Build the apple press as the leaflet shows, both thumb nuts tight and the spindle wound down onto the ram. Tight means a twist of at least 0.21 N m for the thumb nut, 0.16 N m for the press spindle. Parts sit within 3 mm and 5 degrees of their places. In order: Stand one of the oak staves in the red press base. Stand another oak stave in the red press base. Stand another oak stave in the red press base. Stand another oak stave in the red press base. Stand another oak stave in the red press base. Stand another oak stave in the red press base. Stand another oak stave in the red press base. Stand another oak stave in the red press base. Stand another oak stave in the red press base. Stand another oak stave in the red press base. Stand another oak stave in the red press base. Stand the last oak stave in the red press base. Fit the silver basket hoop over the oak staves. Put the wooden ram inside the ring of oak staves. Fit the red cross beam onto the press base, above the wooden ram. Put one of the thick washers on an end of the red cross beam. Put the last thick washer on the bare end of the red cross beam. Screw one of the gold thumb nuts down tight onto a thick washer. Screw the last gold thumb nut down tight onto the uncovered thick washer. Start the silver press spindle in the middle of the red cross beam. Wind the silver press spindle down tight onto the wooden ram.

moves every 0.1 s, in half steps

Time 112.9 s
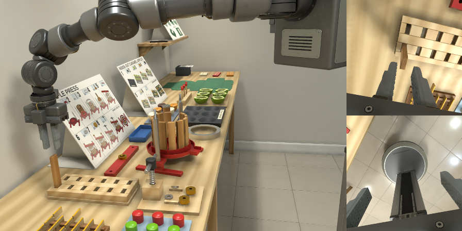C517 R597518553500600500582500557110e633430602 L408589475501600500598499478024e467497464

L498514499
hold
hold
hold
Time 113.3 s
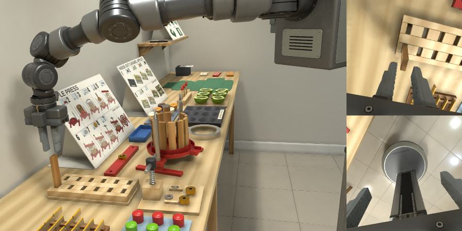C517 R598518553500600500582500557110e633430602 L408590475500600500598500479024e467499465

L499520502
L500538500
L502546501
L502538501
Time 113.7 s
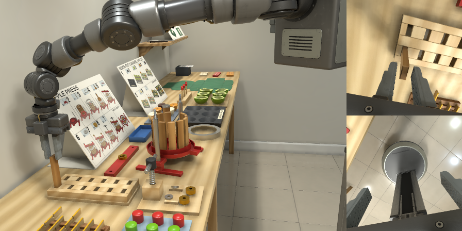C517 R597518553500600500582500557110e633430602 L408597475500600500598500478024e468503467

L500522500
L500508500
hold
L500500500500500500476
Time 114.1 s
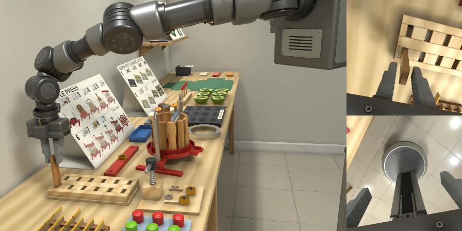C517 R597518553500600500582500557110e633430602 L408599475500600500598500478024e468506468

hold
hold
hold
hold
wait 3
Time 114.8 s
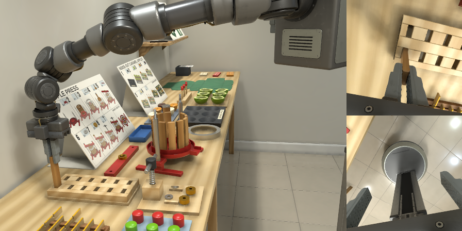C517 R597518553500600500582500557110e633430602 L408599475500600500598500478009e468506469

L500466500
L502432501
L506402502500498500500
L512392507500496500500
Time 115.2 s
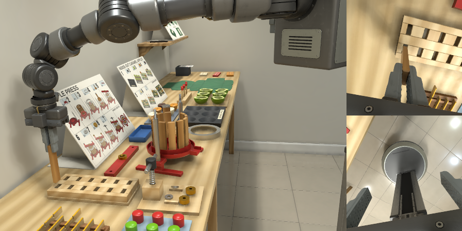C517 R597519553500600500582500557110e633430602 L408588475500600500598501479009e467496464

L528392521501488498500
L548402536499480497500
L566420550499472497500
L577436559498468499500
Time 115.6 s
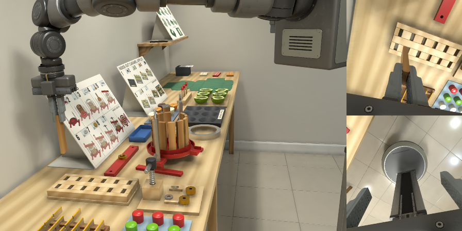C517 R597518553500600500582500557110e633430602 L414569480500600500599500489009e468483452

L585452565500464500500e508474466
L590464569501460498500e506474481
L594472571501458498500e504474495
L595478573501460498500e502474512
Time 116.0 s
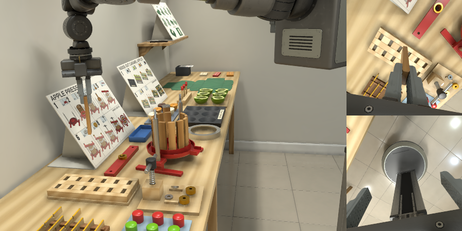C517 R597518553500600500582500557110e633430602 L432560493499600500599501515009e469478447

L595480573501460498500e501474524
L595478573501458498500e501466533
L596480571499458497500e500468541
L596480571499458497500e499474548
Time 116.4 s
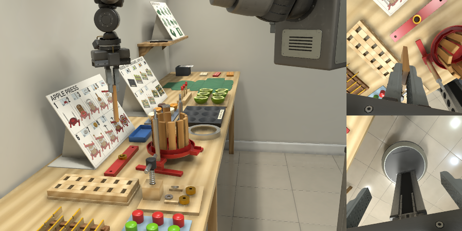C517 R597518553500600500582500557110e633430602 L453555509499600500589501546009e469472453

L595480573501460498500e503468560
L593480572501460498500e506462563
L596478571501458498500e509462571
L596478571501458498500e510470574
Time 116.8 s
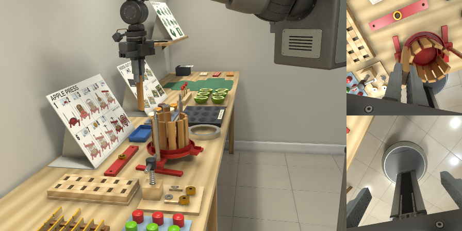C517 R597518553500600500582500557110e633430602 L472551524499600500572501570009e470465466

L596478571501460498500e514476580
L593484572499460497500e514486584
L588506568499462497500
L579532560501466498500
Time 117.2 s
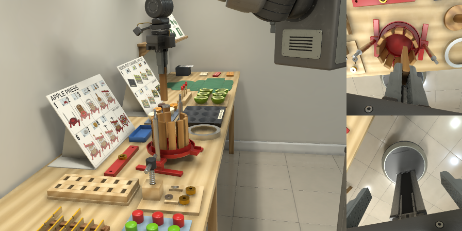C517 R598518553500600500582500557110e633430602 L489547537500600500552501585009e473461483

L553570540501478498500
L524600519501488498500
L507616505
L501616498
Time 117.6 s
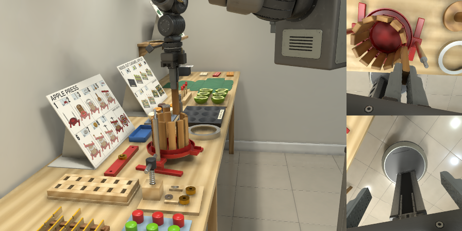C517 R598518553500600500582500557110e633430602 L498566544501600499539500592009e473473494

L499600497e497560518
L499578497
L500544500
hold
